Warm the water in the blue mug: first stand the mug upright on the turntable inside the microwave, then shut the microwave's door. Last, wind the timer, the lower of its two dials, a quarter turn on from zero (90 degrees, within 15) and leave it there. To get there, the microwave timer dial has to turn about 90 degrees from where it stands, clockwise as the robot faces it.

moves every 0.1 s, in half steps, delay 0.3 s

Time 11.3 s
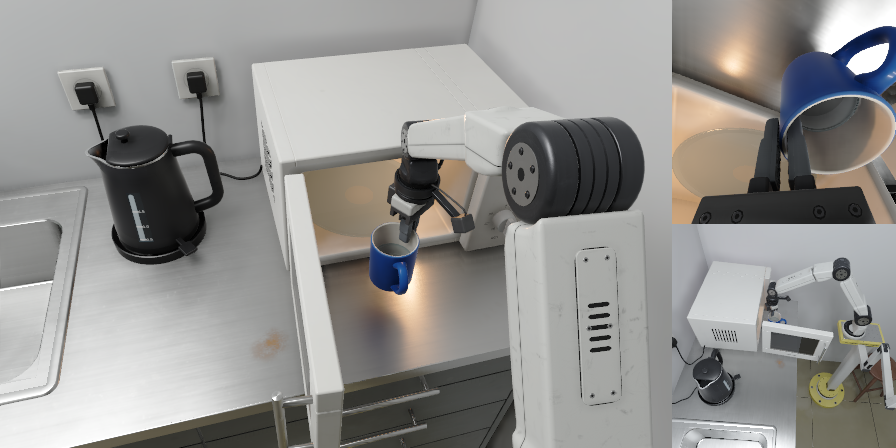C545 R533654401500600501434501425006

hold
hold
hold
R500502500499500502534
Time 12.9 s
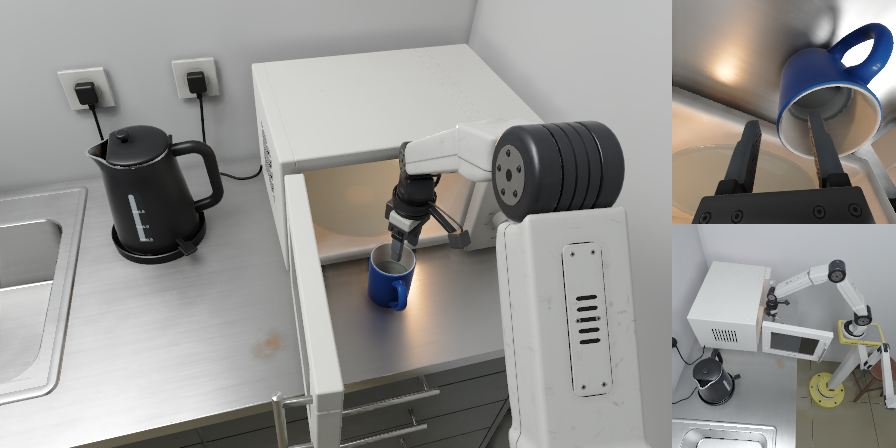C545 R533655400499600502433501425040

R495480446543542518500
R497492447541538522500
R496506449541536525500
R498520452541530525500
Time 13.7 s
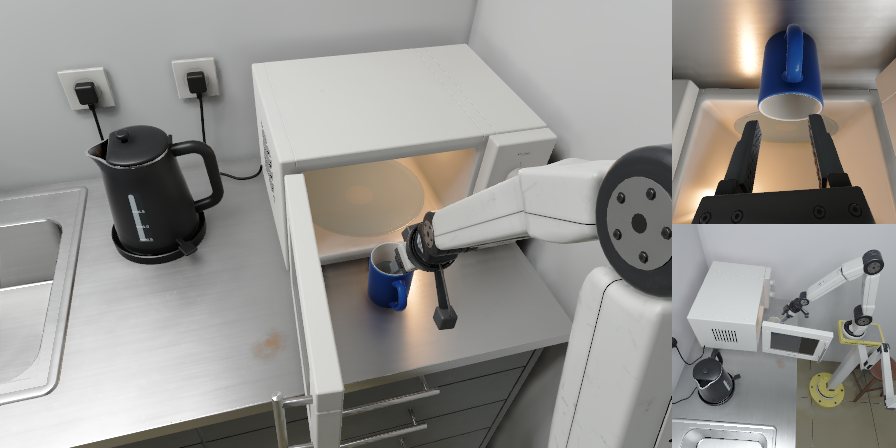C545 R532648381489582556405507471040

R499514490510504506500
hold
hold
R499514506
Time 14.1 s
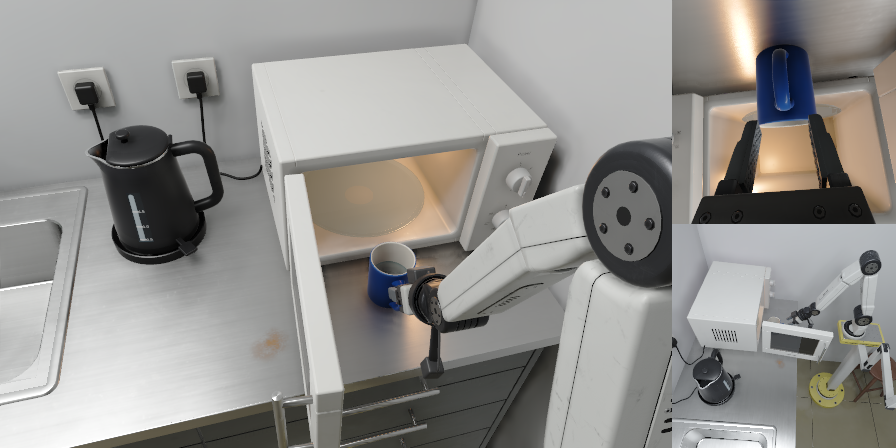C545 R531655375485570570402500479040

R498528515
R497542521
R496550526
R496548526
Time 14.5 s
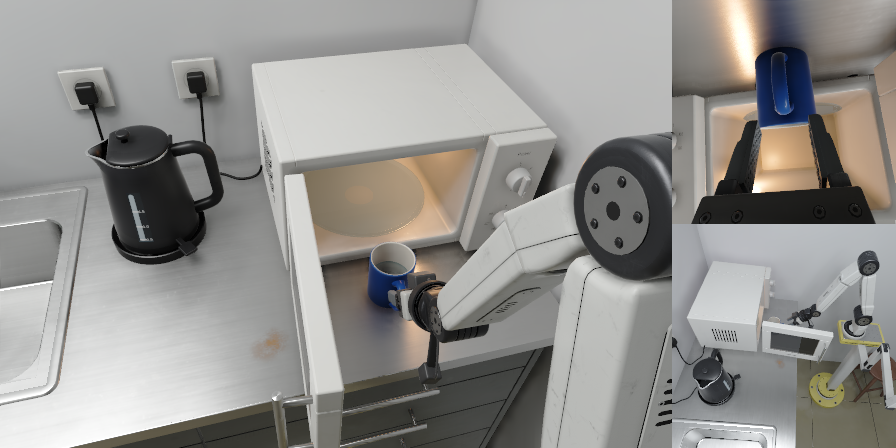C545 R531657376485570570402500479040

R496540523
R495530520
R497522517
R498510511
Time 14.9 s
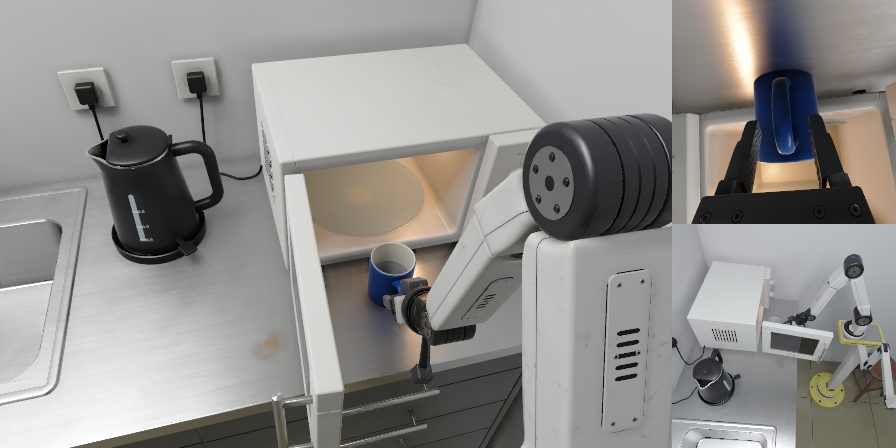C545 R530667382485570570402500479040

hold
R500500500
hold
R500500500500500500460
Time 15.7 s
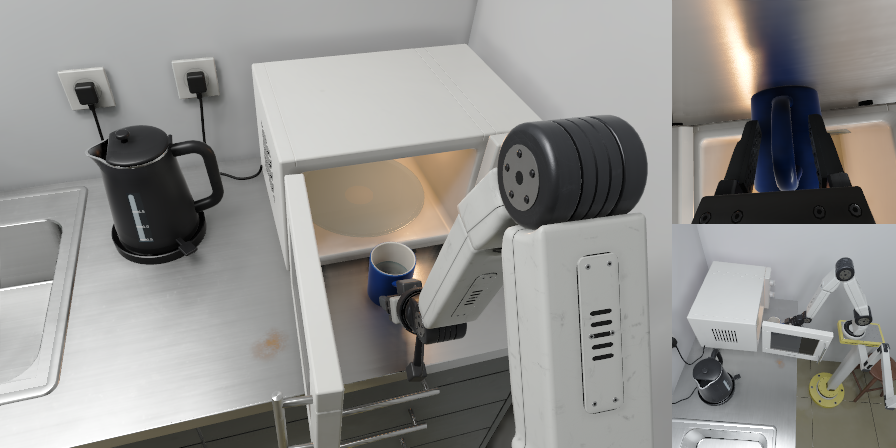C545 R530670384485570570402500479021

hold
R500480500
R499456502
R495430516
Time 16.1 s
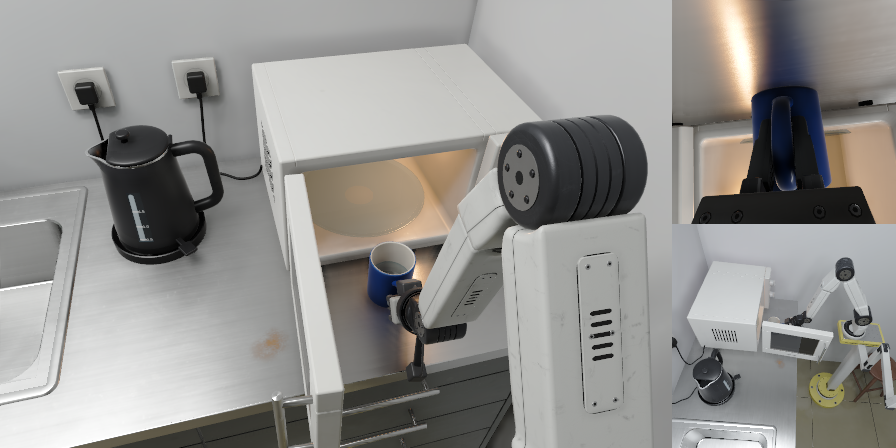C545 R530670384485570570402500479014

R493420524
R493432528
R494454526
R497478517
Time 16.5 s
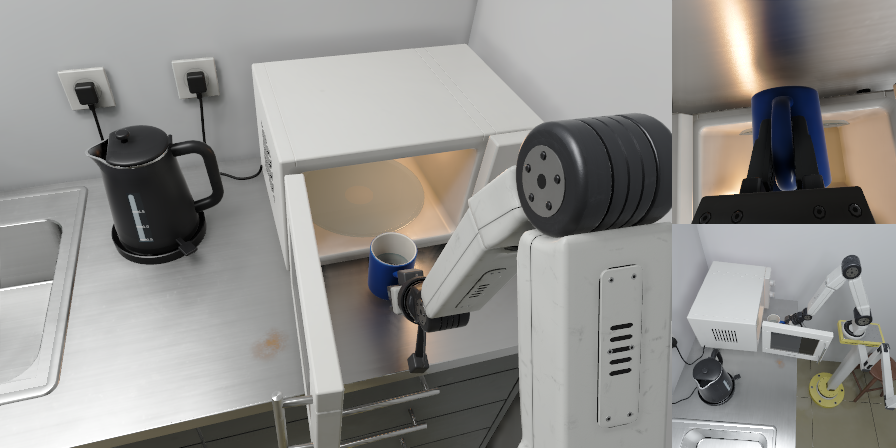C545 R529658387485570569402500479014

R498490508
hold
hold
R496498519
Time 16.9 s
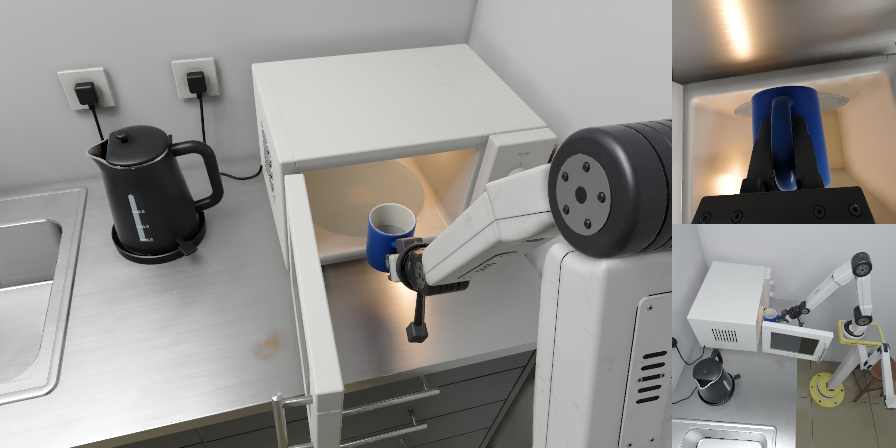C545 R528653390485570570402500479014

R493498540
R488498563504500500500
R483500579
R480500588
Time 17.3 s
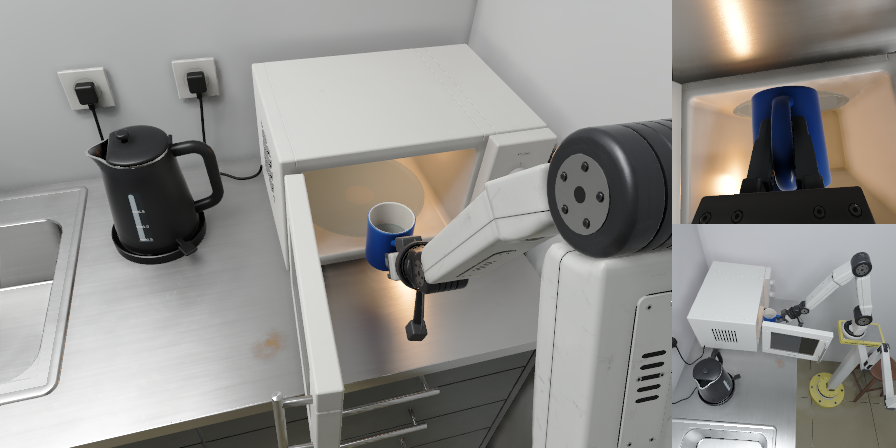C545 R527653394485570570402500479014

R481498591
R482498589
R482498585
R483500576
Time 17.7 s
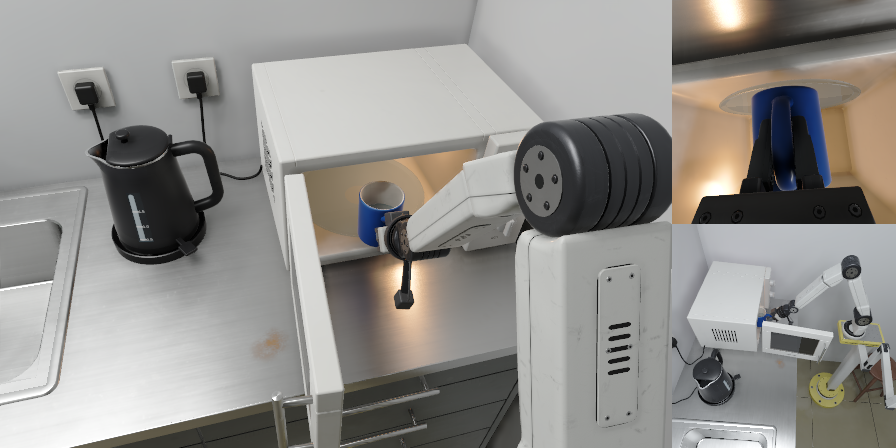C545 R524653410485570570402500479014

R484502570
R488506558
R491510546
R494514529
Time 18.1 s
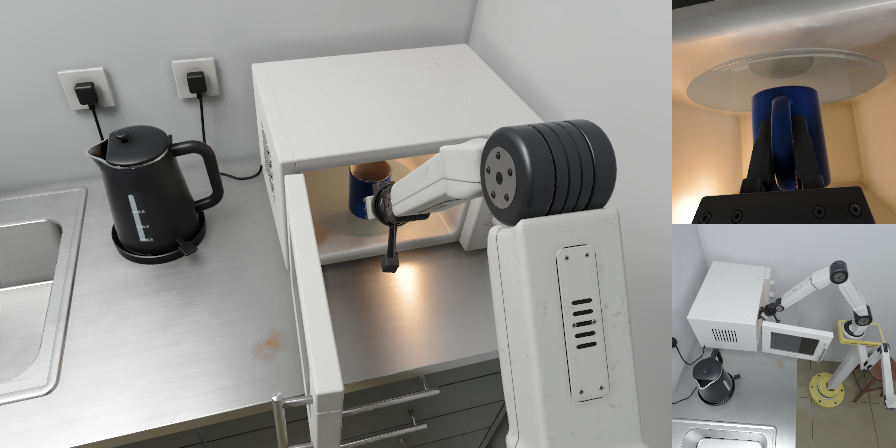C545 R520654427485570570402500479014

R496514514
hold
R499500502
R500500500
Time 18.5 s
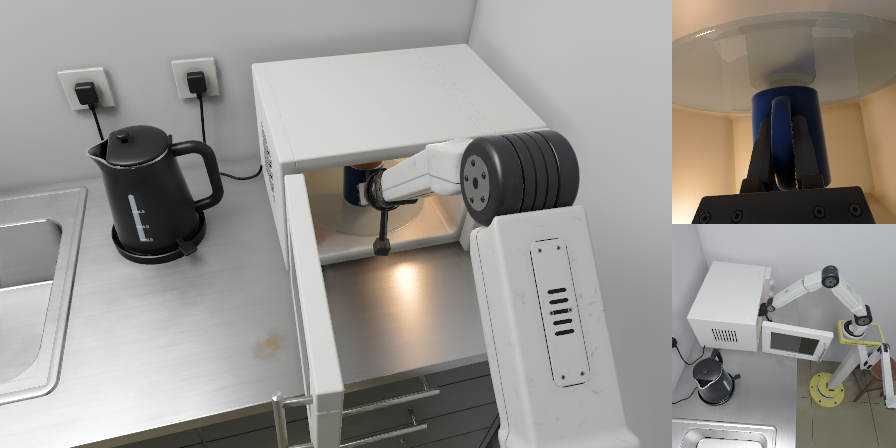C545 R518657436485569570402500479014

hold
R500502500500500500518
hold
hold
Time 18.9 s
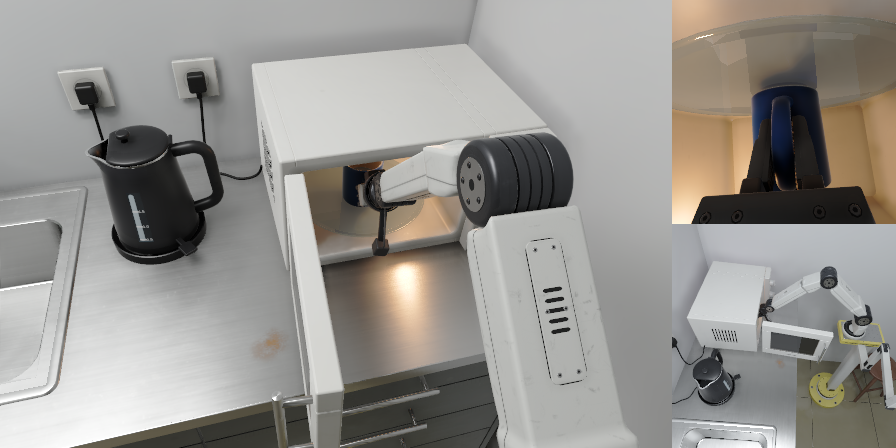C545 R518657436485569571402500479014

hold
hold
hold
R505498480498500499500
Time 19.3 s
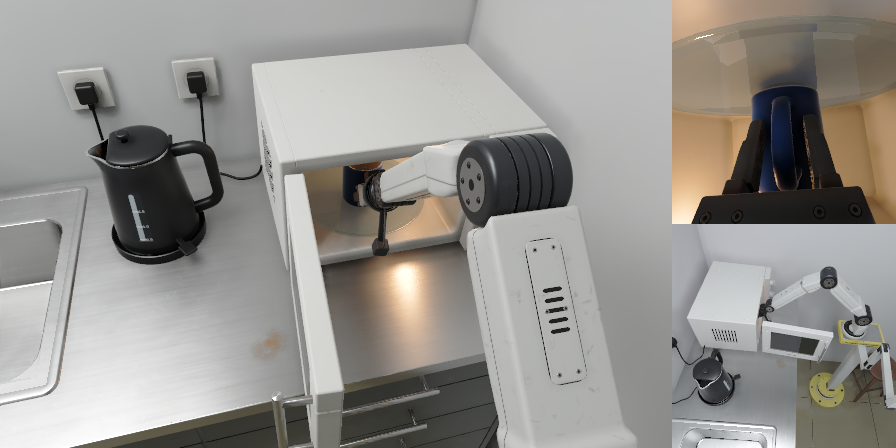C545 R518657436485569571402500479032

R511494455
R514490429497500501500
R517488412496500500500
R520486405
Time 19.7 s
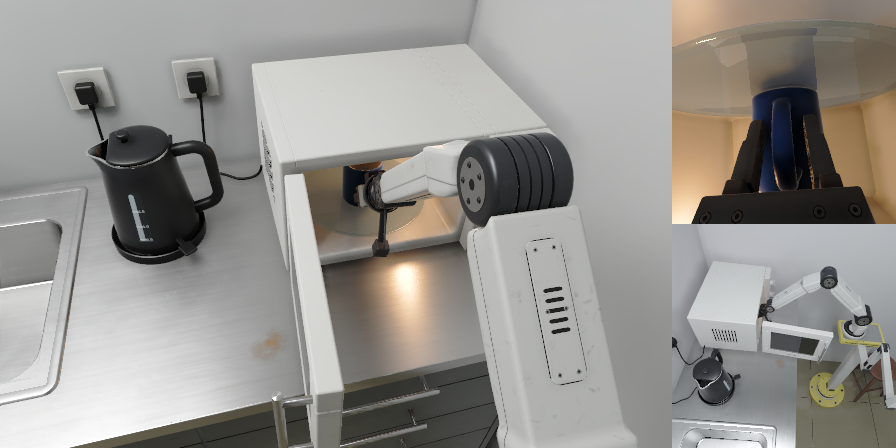C545 R519657433485570570402500479032

R522484401497500498500
R518480399494500499500
R515474402491498499500
R503454406488496497500
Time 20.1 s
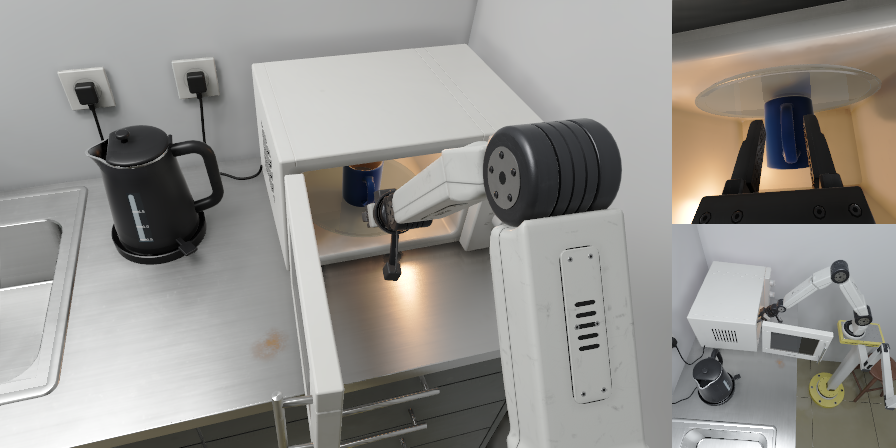C545 R523654415485571569402500479032

R490432415481494496500
R476412427475490495500
R468400437472488493500
R463394441471486490500
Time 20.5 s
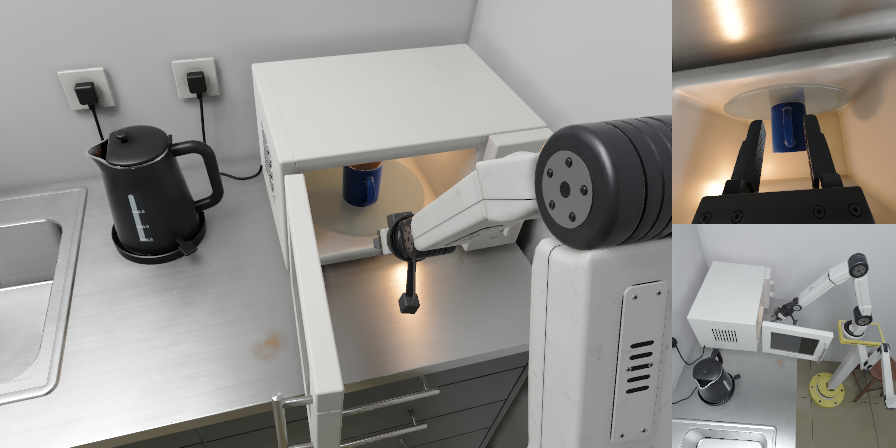C545 R525646394485576563403500477032

R463394441471486490500
R460394441471484490500
R453398442471482490500
R432416443474476489500
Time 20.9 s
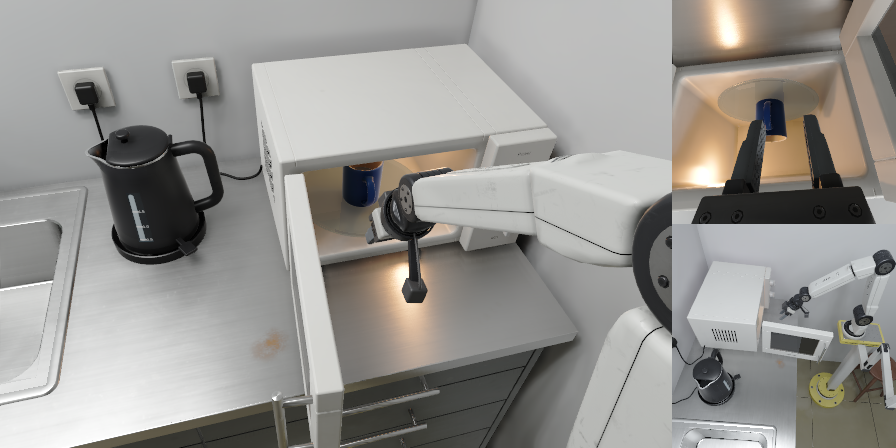C545 R518626380485588546405500469032

R409438446478470489500
R391466452484466492500
R385490459488466493500
R387510463490468494500
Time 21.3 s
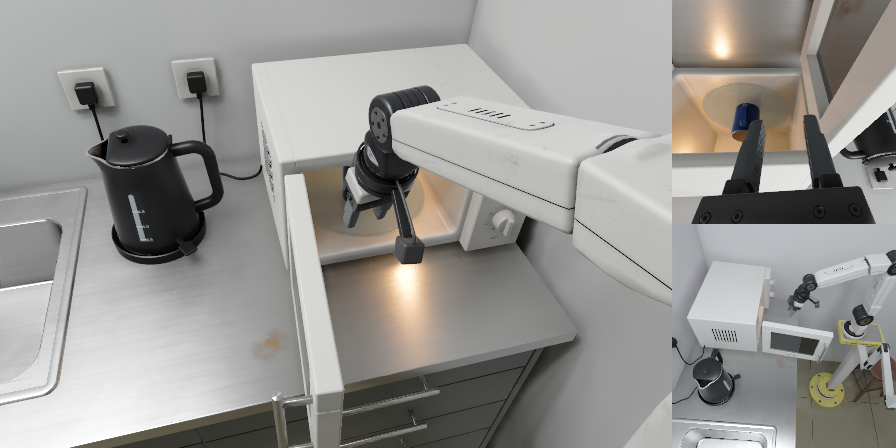C545 R504605366488596524412501452032

R400526468493474496500
R440550480497484498500
R481570493
R524562503500504500500
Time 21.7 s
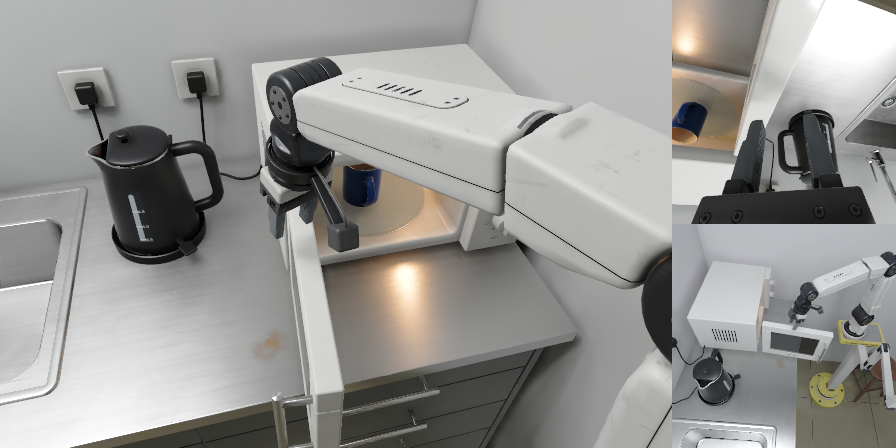C545 R483605359488598515424500435032

R554540507500512500500
R574518509499518502500
R585510509498522499500
R594510510502524501500
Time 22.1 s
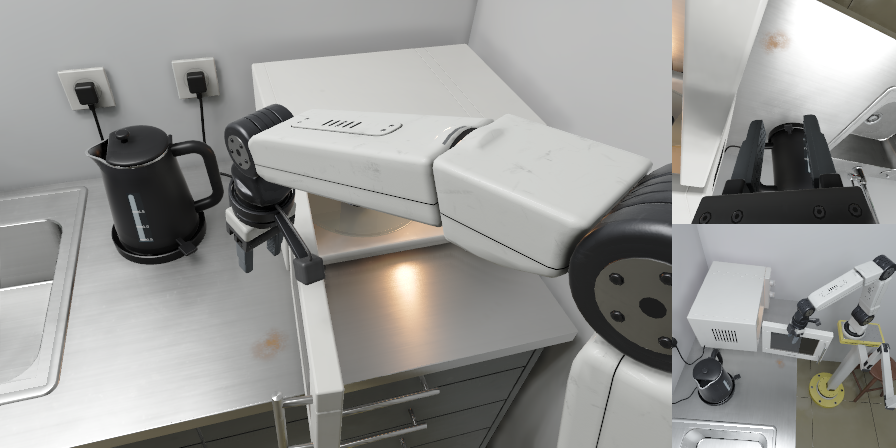C545 R481618357489598513426501433032

R597510513506526506500
R599510522511530509500
R601512530514532508500
R592502545518532509500
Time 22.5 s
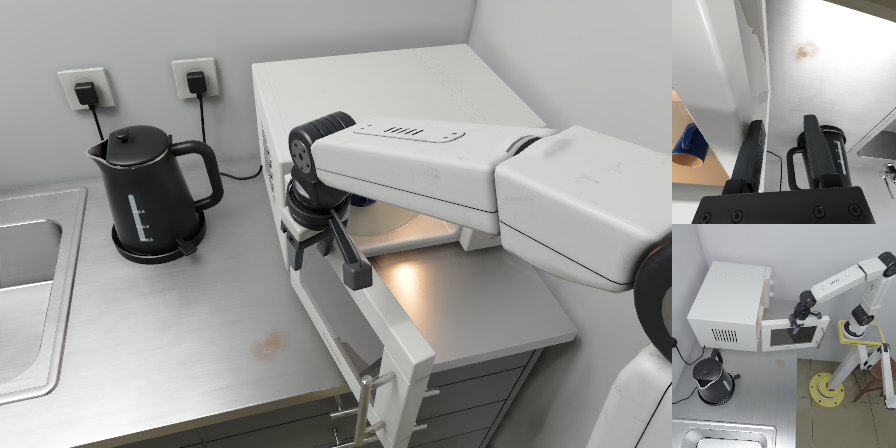C545 R501618361489598519415501447031

R583498552518530509500
R576498557518526506500
R568500562515524502500
R558500563515522502500
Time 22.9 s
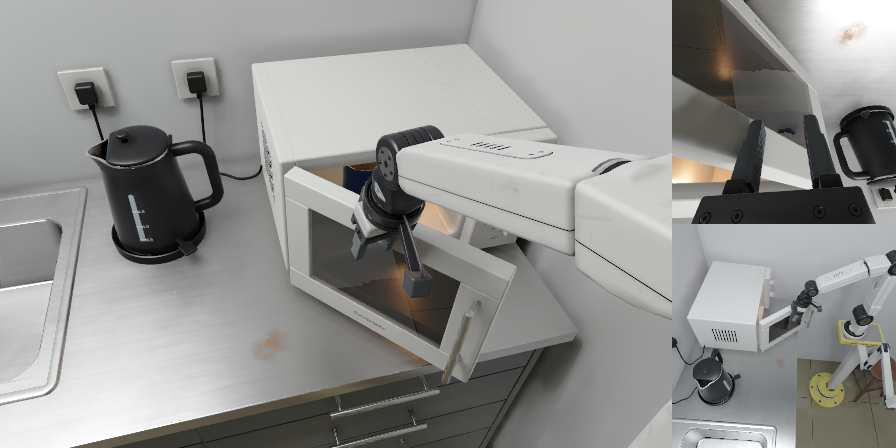C545 R518619368488594531406500465032

R552500561514518504500
R544500559512514503500
R538500558511512502500
R533498554510510499500
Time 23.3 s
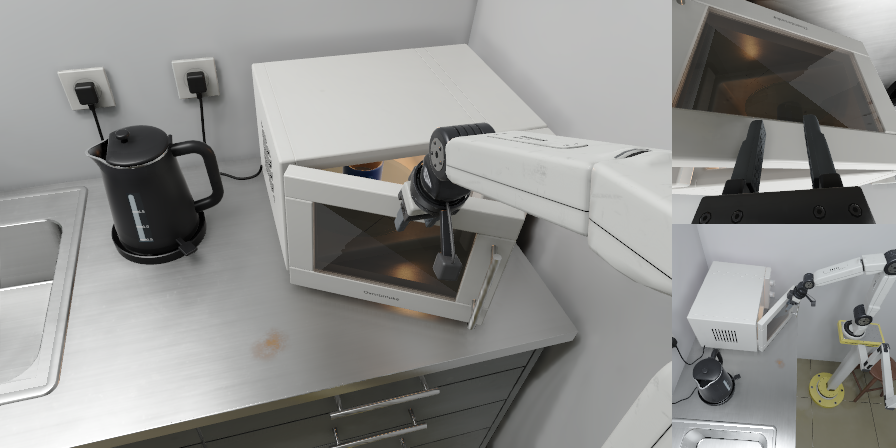C545 R532619381492590543402500481032

R528498551509508501500
R525500548509508501500
R526500546509508501500
R525500540509506501500
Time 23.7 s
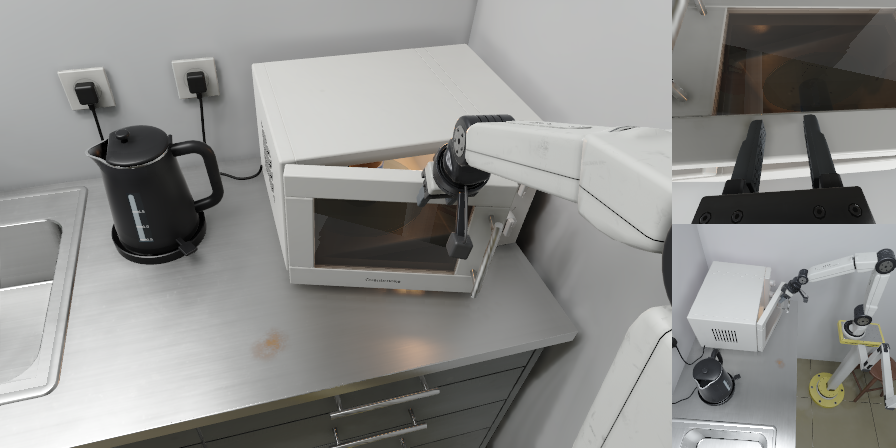C545 R541619395495586551401500490032

R523500535509506501500
R521500531507506500500
R518500529505504499500
R508500526
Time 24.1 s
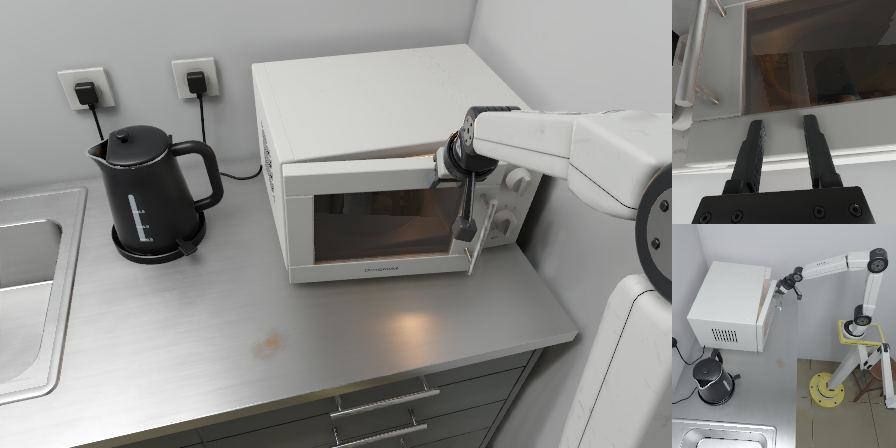C545 R546619404497583556400500495032

R500500523
R497500524502500501500
R495500527
R496500526
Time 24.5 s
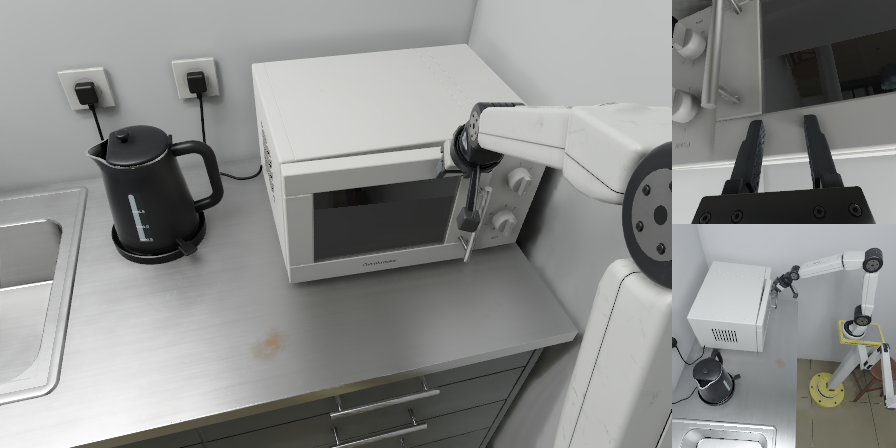C545 R548619408498582558400500496032

hold
hold
R509500496507506500526
R520502475512508500500
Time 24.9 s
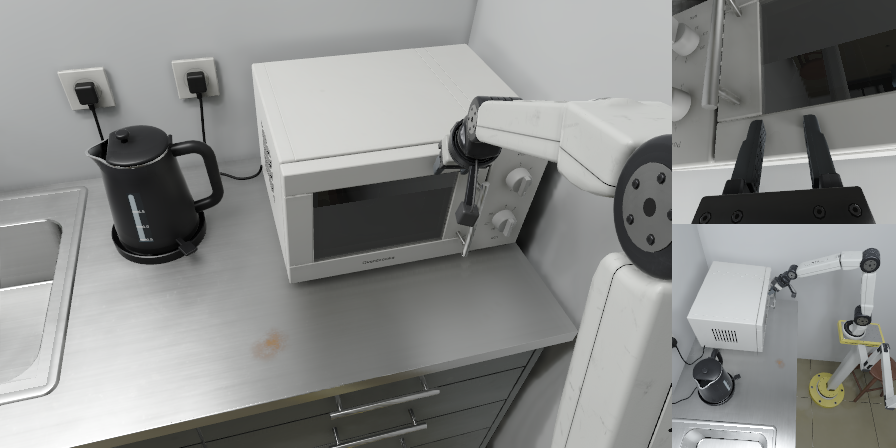C545 R547619409497582557400500495032

R535506442517514503500
R553512422522522506500
R566530439530534516500
R576548471538544523500
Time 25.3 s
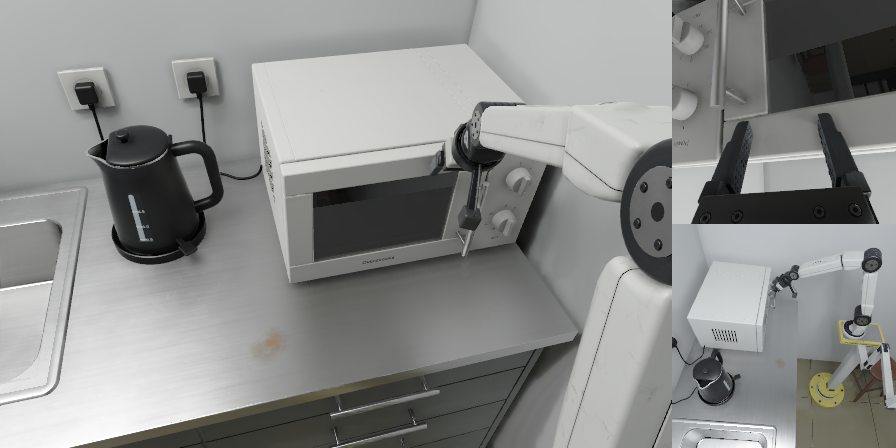C545 R551620404499578563400499500058

R579556493543546530500
R573556506545542534500
R563556515546530537500
R554556518544518536500
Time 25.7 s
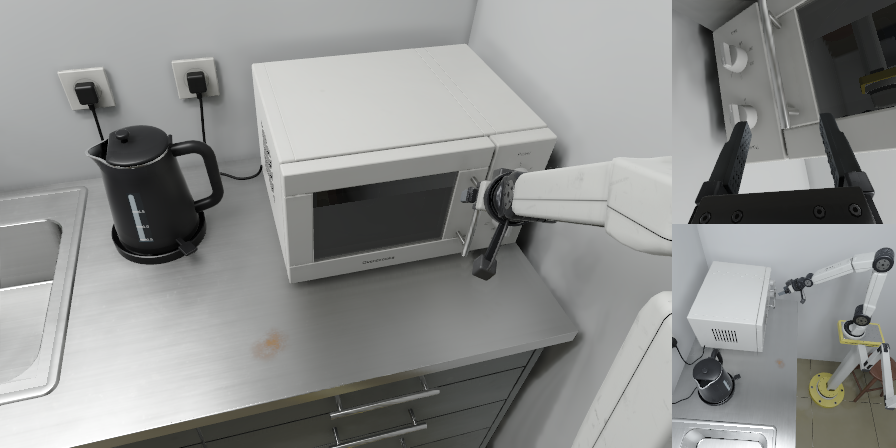C545 R567628396510560580405481526058

R546554520543504537500
R535554523541492541500
R528552524540482542500
R521550524537474543500
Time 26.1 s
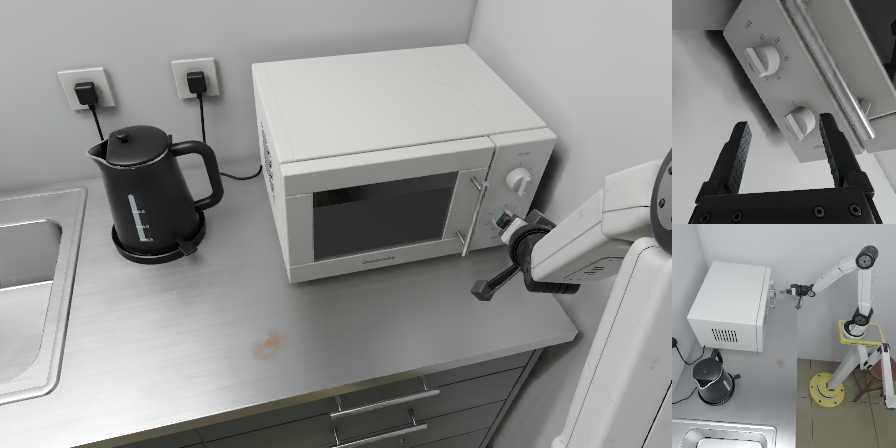C545 R577639399511538592418451530058

R515546521531468542500
R510538515522470534500
R507526509513478524500
R504512505506488513500
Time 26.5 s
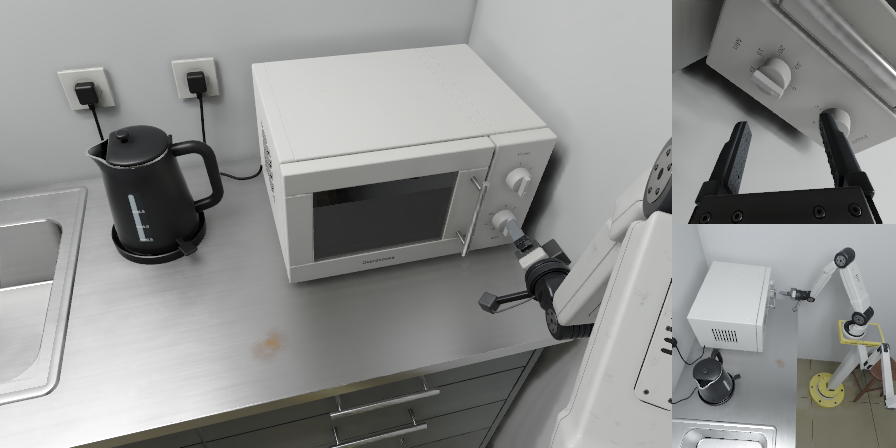C545 R583650404489512599436423501058

hold
hold
R498500503
R493500519
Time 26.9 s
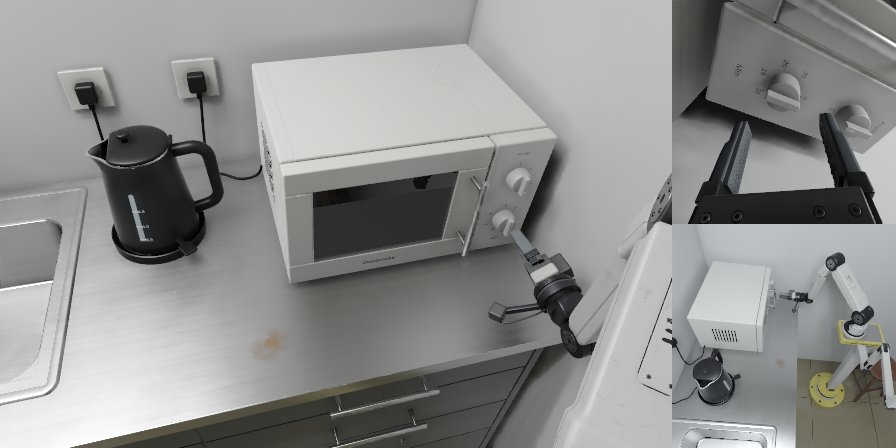C545 R584655405474500597449415486058

R489500538
R486500550
R487502553
R488500547
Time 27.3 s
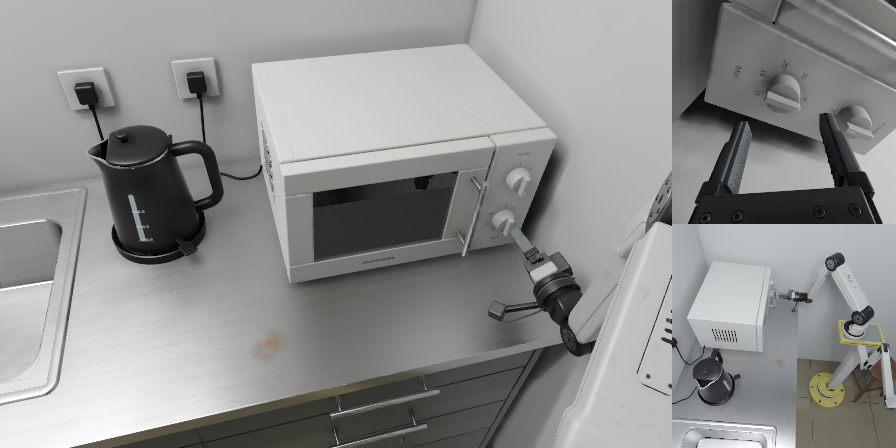C545 R583655409474500597449415487058

R490500536
R494500522
hold
hold
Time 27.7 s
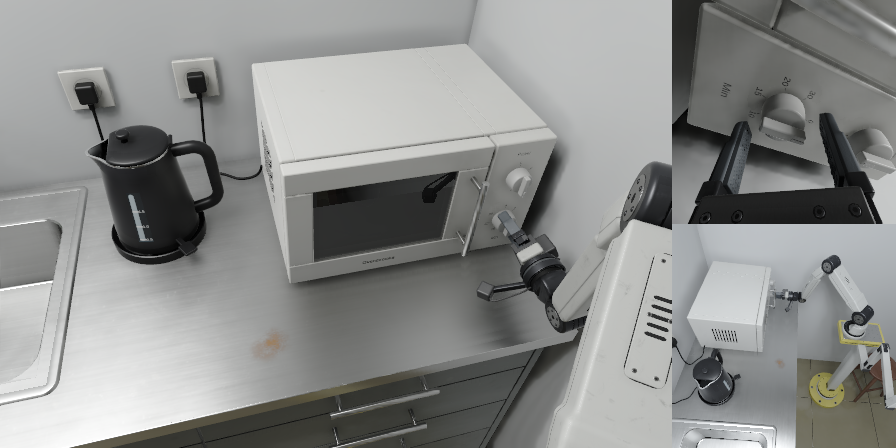C545 R580655419474500597449415487058

hold
R500500500500500500460
R500500500500500500460
R500500500500500500460
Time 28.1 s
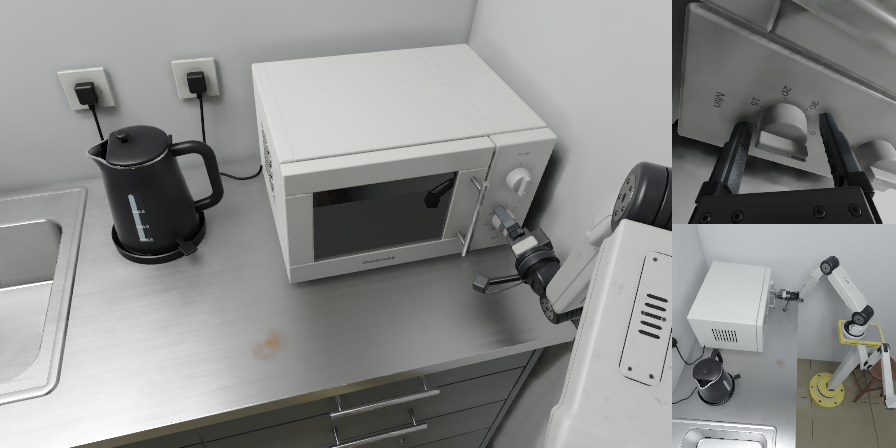C545 R580655420474500597449415487058

R498498499502500501461
hold
hold
R498498499498500511500
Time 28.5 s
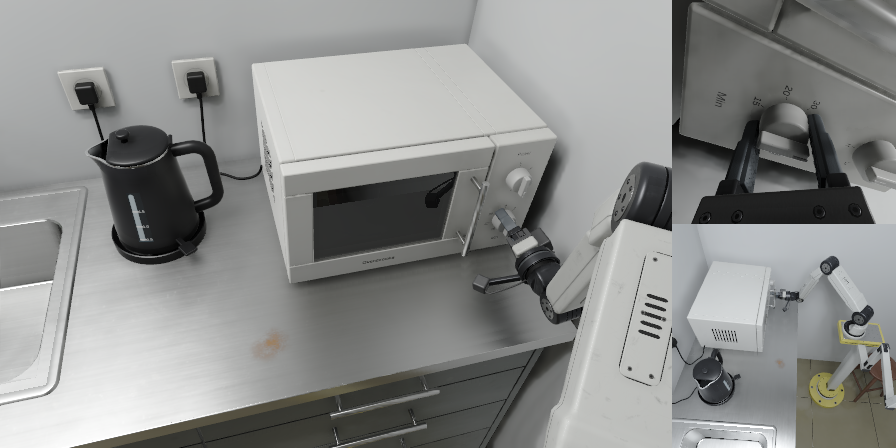C545 R580655420474501597449415487039

R498498499494500526500
R498498499489500549500
R498498499484500570500
R498498499479500583500
